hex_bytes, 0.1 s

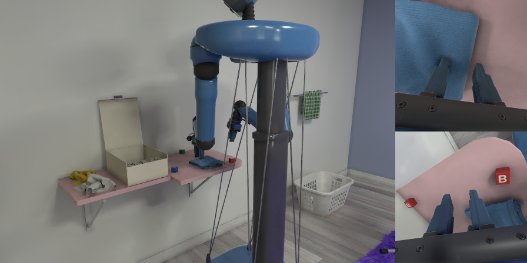R 206 416 1736, -20 94 27, 26 32 -91, 28. L 2 517 1690, 0 100 0, -60 0 80, 40. Base. Camera 556, 0 21 98, 100 1 0

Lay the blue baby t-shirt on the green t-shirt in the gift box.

800800800800800800B2C7FD80083780080080093E800800800
